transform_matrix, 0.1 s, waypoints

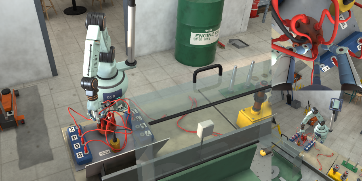R 379 -191 134, 14 5 -99, 35 -94 0, 32, tips 0 -24 146, 21 12 147, -21 12 147. Base. Camera 1617 -423 1280, -74 29 -60, 38 92 -3
matrix: 0.925 0.353 0.139 0.379 0.350 -0.935 0.051 -0.191 0.148 0.002 -0.989 0.134; gripper: 0.032; thumb: 0.000 -0.024 0.146; index: 0.021 0.012 0.147; middle: -0.021 0.012 0.147
base: 0.000 0.000 0.000

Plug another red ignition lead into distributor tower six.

matrix: 0.955 0.291 0.054 0.379 0.290 -0.957 0.009 -0.191 0.054 0.007 -0.999 0.133; gripper: 0.031; index: 0.020 0.012 0.146; middle: -0.020 0.012 0.146
